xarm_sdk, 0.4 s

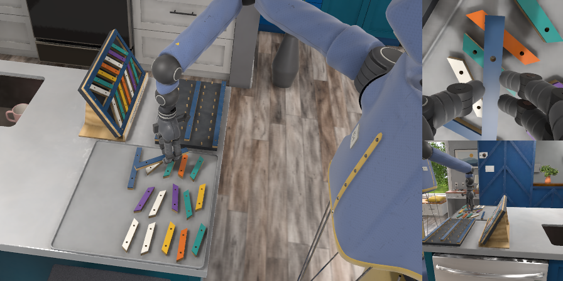R 694 -270 1001, 0 0 -100, -56 83 0, 14, tips 0 -20 176, 15 16 178, -15 17 178. Base. Camera 483 885 2149, 4 -74 -67, -99 -11 6
arm.set_servo_cartesian([694.1, -270.2, 1000.6, -179.9, -0.3, -145.9])
arm.set_gripper_position(78)
arm.move_thumb(0.0, -20.1, 176.4)
arm.move_index(15.2, 16.1, 178.0)
arm.move_middle(-15.2, 16.6, 178.0)
base.move(0.0, 0.0, 0.0)

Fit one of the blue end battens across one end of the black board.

arm.set_servo_cartesian([661.4, -335.6, 1000.4, -179.9, -0.6, -162.6])
arm.set_gripper_position(0)
arm.move_thumb(0.0, -6.1, 171.1)
arm.move_index(15.2, 6.6, 174.3)
arm.move_middle(-15.2, 7.2, 174.0)
